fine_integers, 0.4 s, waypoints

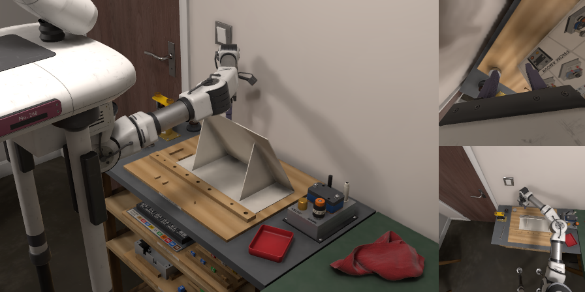R 884 146 140, 0 1 -100, -67 -75 0, 56. Base. Camera -409 -1055 1018, 63 60 -50, 69 -72 0
88351,14632,14043,-29321,11174,67,5639,0,0,0

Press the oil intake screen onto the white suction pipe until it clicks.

89586,23148,9426,-29305,11160,26,5639,-3,-1,-2
